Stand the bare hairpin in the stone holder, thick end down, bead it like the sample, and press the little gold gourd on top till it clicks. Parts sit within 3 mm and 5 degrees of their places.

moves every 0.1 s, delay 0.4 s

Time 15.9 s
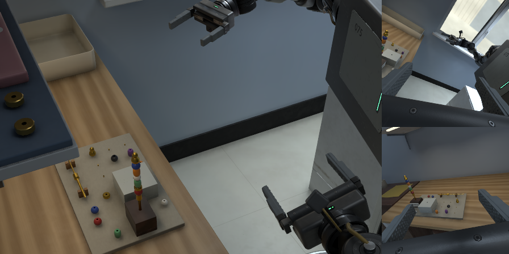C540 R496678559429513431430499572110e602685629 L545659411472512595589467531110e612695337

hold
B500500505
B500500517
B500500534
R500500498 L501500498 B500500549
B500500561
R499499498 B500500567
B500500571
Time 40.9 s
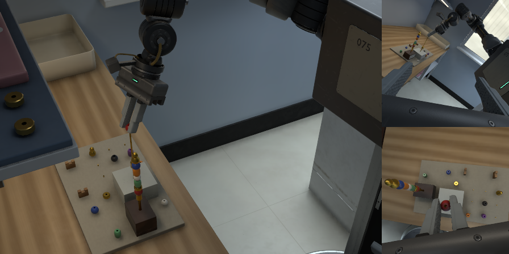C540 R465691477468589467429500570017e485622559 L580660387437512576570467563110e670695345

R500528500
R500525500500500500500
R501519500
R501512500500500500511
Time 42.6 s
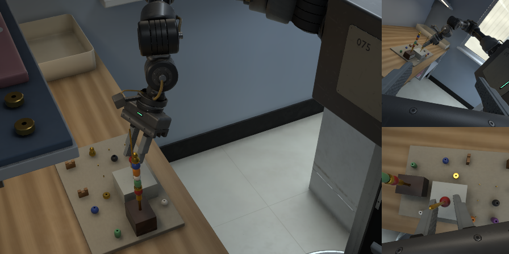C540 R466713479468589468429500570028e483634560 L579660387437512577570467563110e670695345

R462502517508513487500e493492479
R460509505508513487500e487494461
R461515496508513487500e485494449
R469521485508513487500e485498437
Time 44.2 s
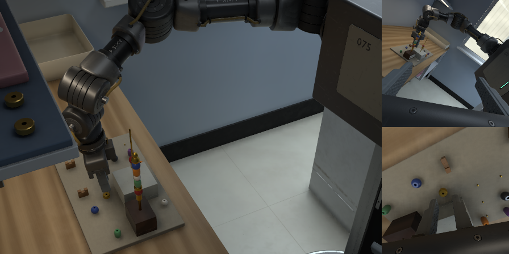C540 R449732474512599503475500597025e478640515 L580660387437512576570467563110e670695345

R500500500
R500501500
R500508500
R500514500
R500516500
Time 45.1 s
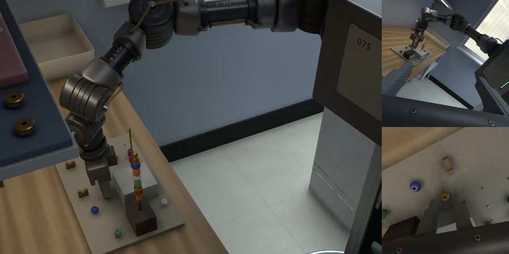C540 R449736473512599503475500597025e478642513 L580660387437512576570467563110e670695345

hold
R500500500500500500488
hold
hold
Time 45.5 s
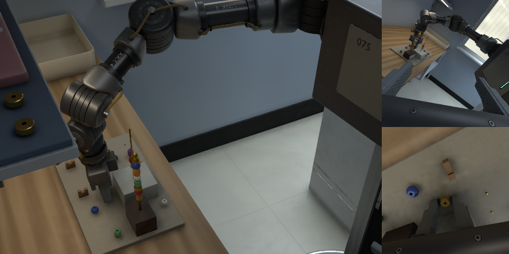C540 R449740473512599503475500597025e479645513 L580660387437512576570467563110e670695345

hold
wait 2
R500494500
R501488501
R501479503
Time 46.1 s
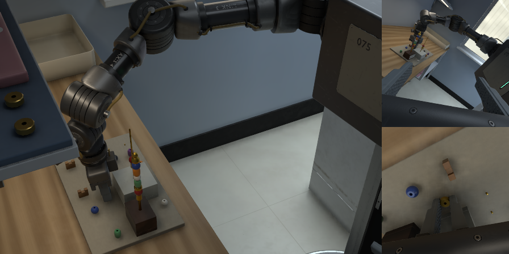C540 R449740473512599503475500597016e479645513 L580660387437512576570467563110e670695345

R501473506
R502469509e499477514
R503467511e500471515
R504462515e501467521
R505458518e503463521
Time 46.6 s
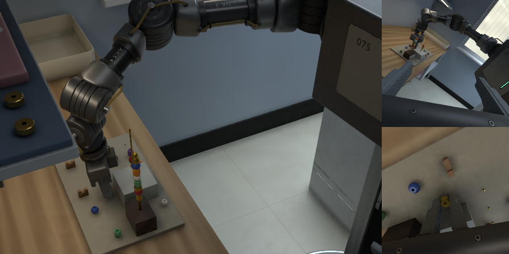C540 R449736473512599503475500597016e478642514 L579660387437512577570467563110e670695345

R507458520500498500500e505463523
R508462518500495500500
R508468515501490499500
R507472512501484499500e506477509
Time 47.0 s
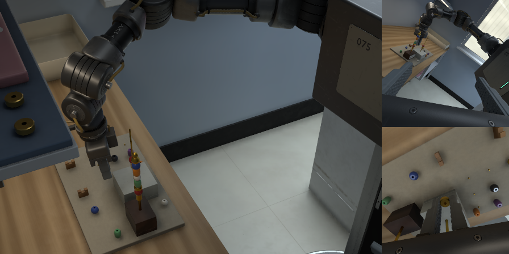C540 R450723478511599503475500597016e478632521 L579660387437512577570467563110e670695345

R507477511500481499500e507475506
R508478510500480500500e508475507
R511479509500481500500e507480508
R512481507500481500500e507482508
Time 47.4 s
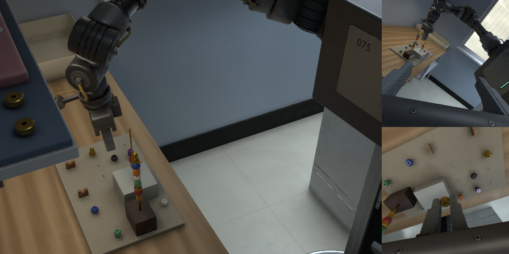C540 R453707485511599503469500595016e480619529 L580659387437512577570467563110e670695345

R514483505500481500500
R515484504500480500500
R517485501500480500500
R519486496500480499500
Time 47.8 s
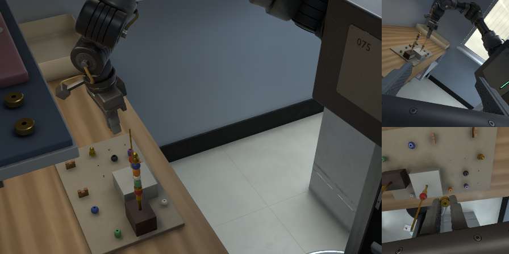C540 R456698489510599507445500583016e483610532 L580660387437512577570467563110e670695345

R518488489500481499500
R515491483500481500500
R507497480500485500500
R501501482500490500500
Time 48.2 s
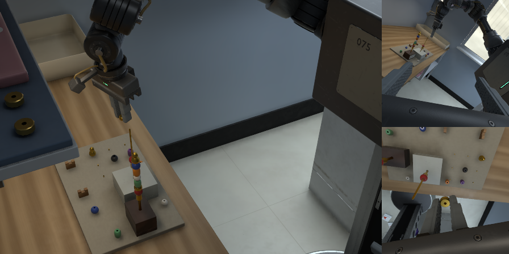C540 R462692490508599509425500566016e486604536 L579660387437512577570467563110e670695345

R499502489
R499501496
hold
R500500501500500500500
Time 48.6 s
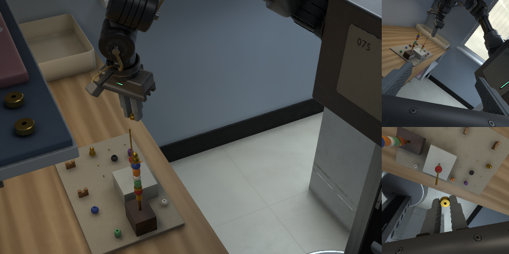C540 R468688485505599511411500545016e487600532 L580660387437512577570467563110e670695345

hold
R500500499
R499500497
R498500495
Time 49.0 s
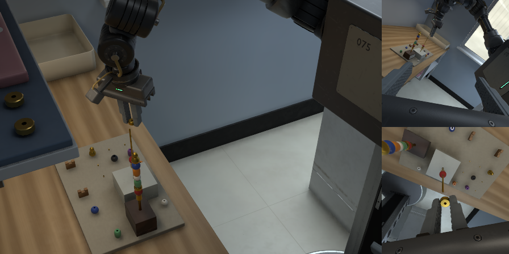C540 R468689482505599511409500542016e487601528 L579660387437512576570467563110e670695345

R497500494
R497500494
R498501495501500500500
R499501497
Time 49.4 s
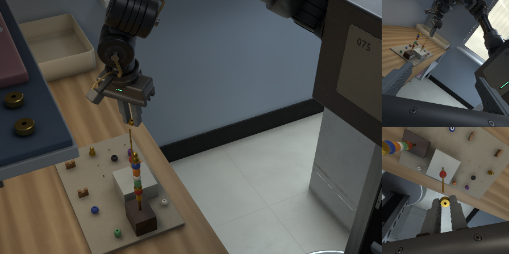C540 R467689481505599511409500542016e487601528 L579660387437512576570467563110e670695345

R499502498
R499503499
R500504500
R500505500
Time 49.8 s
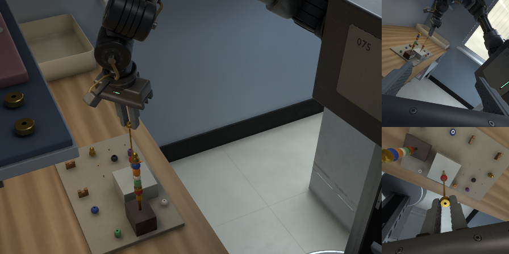C540 R466689479505599511409500542016e487601525 L580660387437512576570467563110e670695345

R500504500
hold
hold
hold
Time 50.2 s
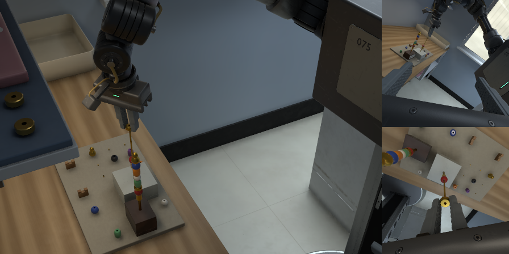C540 R466690478505599512409500542016e487602524 L580660387437512576570467563110e670695345

R501510501
R500521501
R500530500
R499531499
R500530500
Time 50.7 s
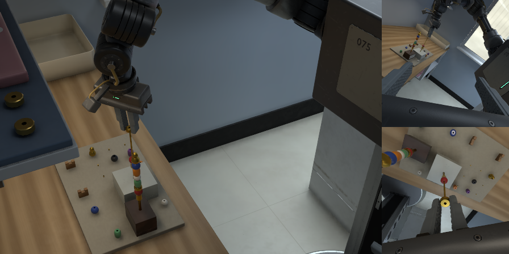C540 R466691478505599512409500542016e486602524 L580660387437512576570467563110e670695345

R501527500
R501522500e496512497
R500515500500500500510e498506498
R500508500
